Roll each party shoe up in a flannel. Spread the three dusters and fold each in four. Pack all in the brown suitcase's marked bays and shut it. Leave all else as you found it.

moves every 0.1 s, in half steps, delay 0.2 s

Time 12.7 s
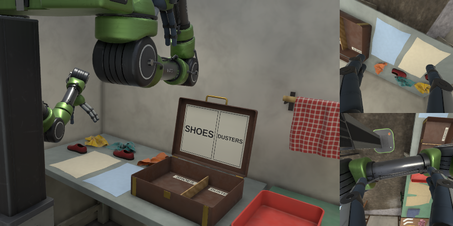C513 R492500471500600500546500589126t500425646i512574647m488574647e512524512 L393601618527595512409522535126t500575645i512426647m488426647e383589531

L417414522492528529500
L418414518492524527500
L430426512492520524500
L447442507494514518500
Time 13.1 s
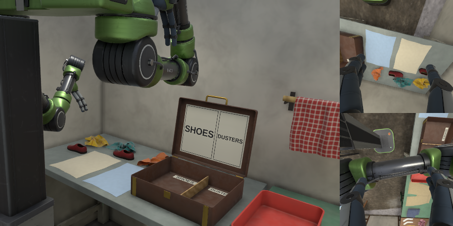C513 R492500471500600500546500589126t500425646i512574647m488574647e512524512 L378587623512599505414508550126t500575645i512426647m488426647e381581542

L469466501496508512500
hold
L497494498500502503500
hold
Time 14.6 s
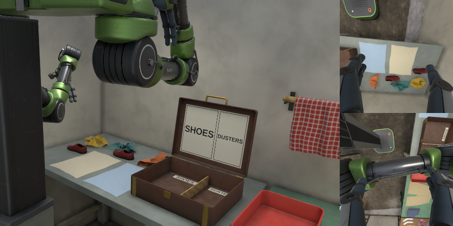C513 R492500471500600500546500589126t500425646i512574647m488574647e512524512 L368576625500600500419500559126t500575645i512426647m488426647e379575548

R498500499 B513520495
B518528494
B523536492
B526542490
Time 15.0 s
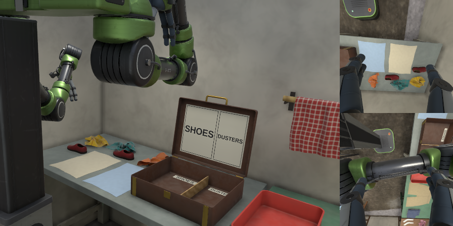C513 R490500475500600500547500588126t500425646i512574647m488574647e510525516 L367575630499600500420499560126t500575645i512426647m488426647e377575552

B530547489
B533551488
B536555487
B538557486
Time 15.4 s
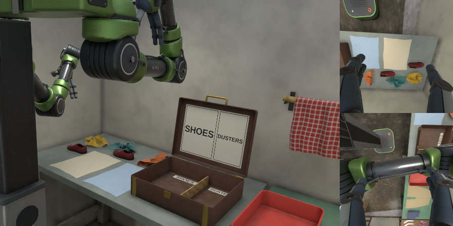C513 R479500493500600500549500587126t500425646i512574647m488574647e502525531 L361576651500600500421500562126t500575645i512426647m488426647e370575571

B538559485
B538559486
B538558486
B537556487
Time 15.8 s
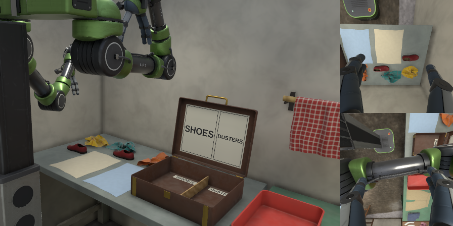C513 R468500516500600500553500585126t500425646i512574647m488574647e492525552 L356576679500600500424500565126t500575645i512426647m488426647e362575598

B534552487
B530548488
B527542490
B523536492
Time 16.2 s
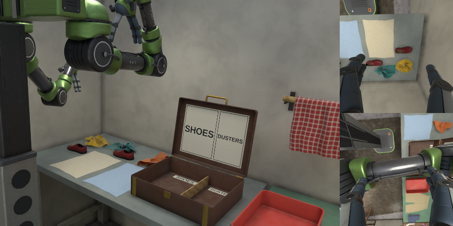C513 R456500539500600499556500583126t500425646i512574647m488574647e482524574 L352576706500600500427500568126t500575645i512426647m488426647e354575625

B519529493
B514522494
B509514497
hold
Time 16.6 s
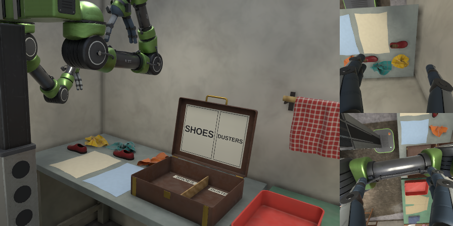C513 R450500553500600500558500581126t500425646i512574647m488574647e477524588 L350576722500600500428500570126t500575645i512426647m488426647e350575643

L502494491
hold
hold
hold
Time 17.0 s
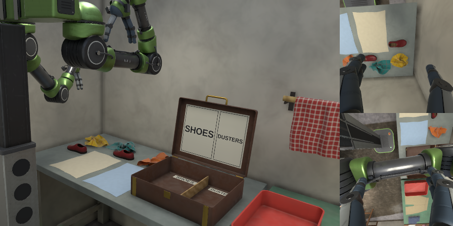C513 R450500554500600500558500581126t500425646i512574647m488574647e476524592 L350576725500600500429500570126t500575645i512426647m488426647e349575647

hold
hold
hold
hold
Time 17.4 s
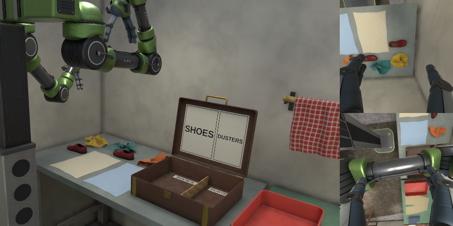C513 R450500554500600500558500581126t500425646i512574647m488574647e475525592 L350576725500600500429500570126t500575645i512426647m488426647e349575647

hold
hold
hold
hold
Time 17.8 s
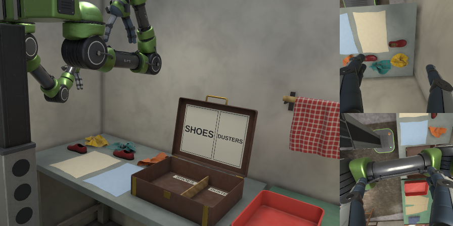C513 R450500554500600500558500581126t500425646i512574647m488574647e475524592 L350576724500600500429500570126t500575645i512426647m488426647e349575647

R500502497 L500502497
R500512497e500516500 L500510497e502510501
R499526494e500532500 L501524496e502526501
R501544496e500548500 L501540496e502542501
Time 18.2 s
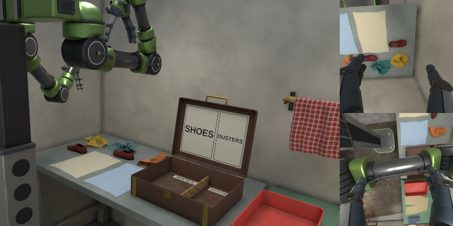C513 R450500554500600500558500581126t500425646i512574647m488574647e475525592 L350576725500600500429500570126t500575645i512426647m488426647e349575647

R501556496e500562497 L500554497e501552498
R501562496e500568497 L500560497e500554497
R500558497e500562497 L500558497e501552498
R500554497e500558500 L500552497e500550500
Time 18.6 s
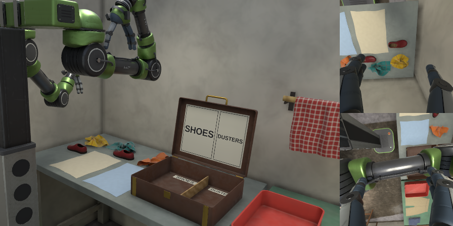C513 R450508554500600500558500581126t500425646i512574647m488574647e475531592 L350584724500600500429500570126t500575645i512426647m488426647e349581646

R500550497e500554500 L501548496e502550501
R499550494e500554500 L501548496e502550501
R501548496e500554500 L501548496e502548501
R501548496e501552498 L500546497e502546501
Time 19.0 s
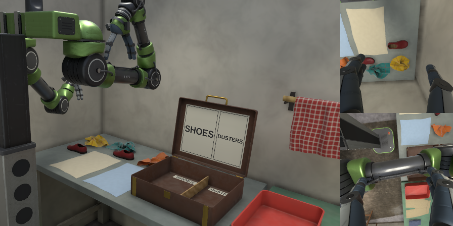C513 R450517554500600500558500581126t500425646i512574647m488574647e475541592 L350593725500600500429500570126t500575645i512426647m488426647e349591646

R501546496e501550498 L500544497e500546503
R501548496e500552500 L500546497e500548503
R500550497e500554500 L500548497e502550501
R500546497e500552500 L500546497e502548504
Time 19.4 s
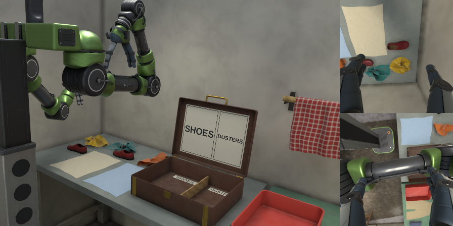C513 R450526554500600500558500581126t500425646i512574647m488574647e475550592 L350602725500600500429500570126t500575645i512426647m488426647e349599646

R500536497e502540501 L500534497e502542507
R499520494 L500518497
R499508494
hold
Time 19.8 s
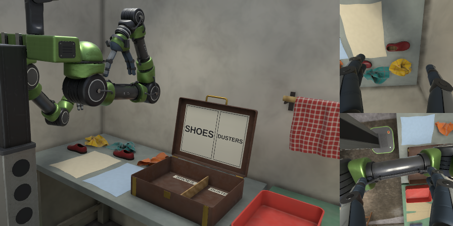C513 R450533554500600500558500581126t500425646i512574647m488574647e475558592 L350610725500600500429500570126t500575645i512426647m488426647e349608646

hold
hold
hold
R492494494489496511500t500502500i500498500m500498500 L505502496500502500500t500497500i500503500m500503500
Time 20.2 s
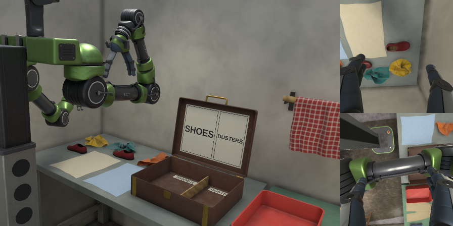C513 R450534554500600500558500581126t500425646i512574647m488574647e475559592 L349610724500600500429500570126t500575645i512426647m488426647e349609647

R485486491478494521500t500511500i500489500m500489500 L509504495500504500500t500489500i500511500m500511500
R482480491470492530500t500512500i500488500m500488500 L516508495500506500500t500488500i500512500m500512500
R484476495467492533500t500511500i500489500m500489500 L522508494500508500500t500489500i500511500m500511500
R486474499467492536500t500510499i500490499m500490499 L525510494500510500500t500489500i500511500m500511500
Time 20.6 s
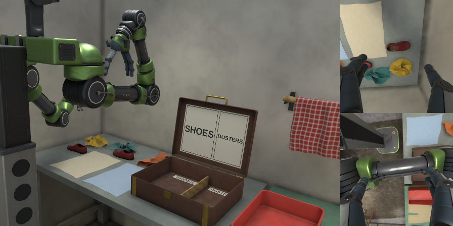C513 R448532553493599492556511582119t500431646i512567647m488567647e475560592 L350611724500600500430500571119t500569646i512433647m488433647e349609647

R488472503467494536500t500511500i500489500m500489500 L526510492500512500500t500497500i500502500m500502500
R488470506467494536500t500511500i500489500m500489500 L525512491500512500500t500487501i500510501m500510501
R490468510467496536500t500512500i500488500m500488500 L525512491500510500500t500496500i500504500m500504500
R493468512467496536500t500511500i500489500m500489500 L525512491500510500500
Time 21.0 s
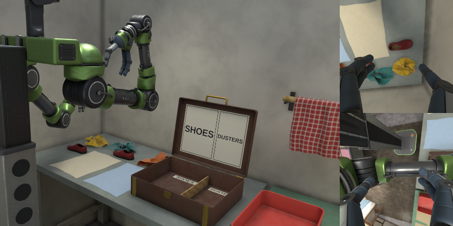C513 R445528553473592472548538579092t500444646i512554647m488554647e474567591 L355612724500600500434500575099t500558646i512443647m488443647e351611645

R495466516469496534500t500511500i500489500m500489500 L525510494500510500500t500496500i500503500m500503500
R498466522469496534500t500511500i500488500m500488500 L525510494500512500500t500484499i500511500m500511500
R500466526467498536500t500512500i500488500m500488500 L525510494501512498500t500497500i500502500m500502500
R504466528467500536500t500512500i500488500m500488500 L525512491501510498500t500505499i500497499m500497499
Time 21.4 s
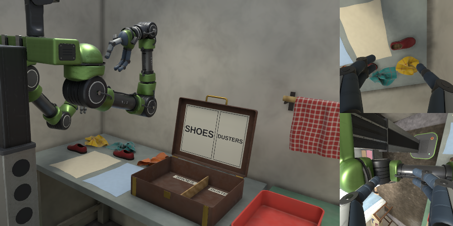C513 R443522556456578454535561571067t500457646i512541647m488541647e472574590 L359615723499600500439500579087t500552646i512448647m488448647e353612643

R506466532467500536500t500507499i500495499m500495499 L525512491500510500500
R507466536467502536500t500503500i500497500m500497500 L525512491500510500500
R508468542466502534500t500507498i500495499m500495499 L525510494500512500500i500498500m500498500
R512468547467502533500t500515496i500488498m500488498 L525510494500510500500
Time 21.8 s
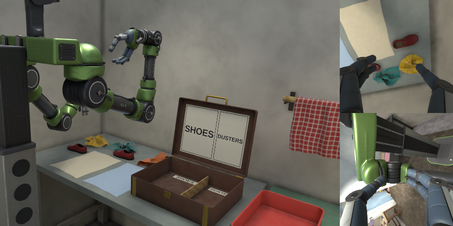C513 R444515561442556441520580557044t500469645i512530646m488530646e470581588 L363617722500600500444500583087t500552645i512448647m488448647e354613642

R512470550469504534500t500504500i500497500m500497500 L525510494500510500500
R504466541472508536500t500496502i500502501m500502501 L523510493500510500500
R494462531475512539500t500492502 L525512491500512500500
R489458524478514541500 L525510491500512500500
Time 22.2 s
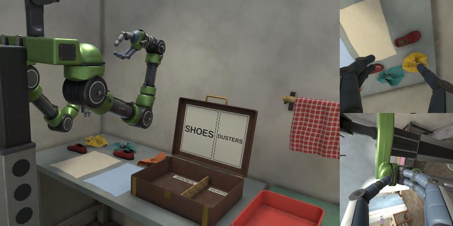C513 R445509570432531433503592539028t500478644i512523646m488523646e468587587 L368619722500600500450500586090t500554645i512447647m488447647e355614640

R487458523481516541500t500498500 L525510491500510500500
R489458527481518541500 L525510494501510498500
R491458531479518540500 L525512494501510498500
R495462536478520538500 L525512494500510500500
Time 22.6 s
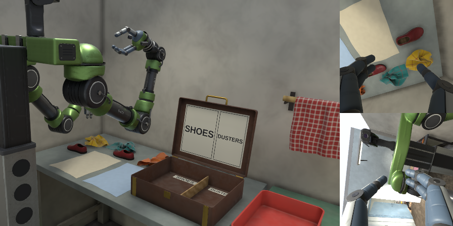C513 R443501575423504437483595528039t500471645i512528647m488528647e466593584 L372621721499600500455500589090t500554645i512447647m488447647e357615639

R498462542479522537500 L525510494500510500500
R501466544477524536500 L525510494500510500500
R505468546477524536500 L526510492500512500500
R506472550476524534500 L525512491500512500500
